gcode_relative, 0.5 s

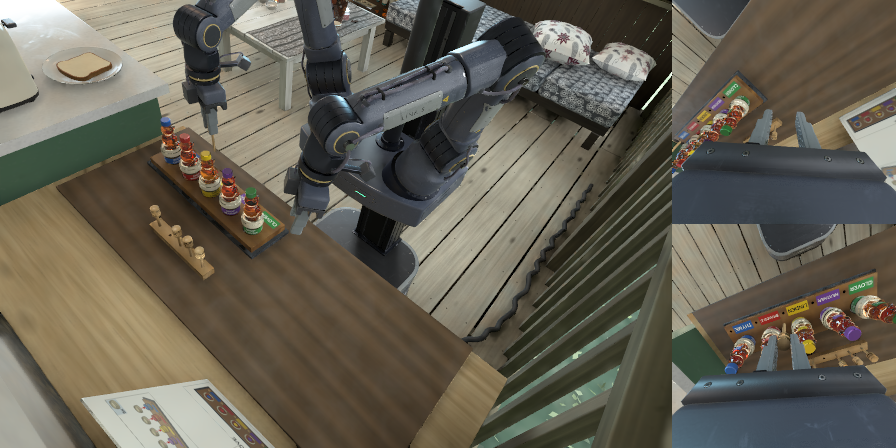R 452 -218 986, 0 0 -100, 26 97 0, 18. L 514 127 1000, 15 -14 -98, 70 72 0, 34. Base. Camera 888 457 1577, -55 -35 -75, -66 74 13

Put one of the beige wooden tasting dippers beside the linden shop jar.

T1 G91 G1 X-2.2 Y-0.6 Z-70.9 A0.0 B0.1 C0.1 S11.8
T2 G91 G1 X0.3 Y0.1 Z-0.2
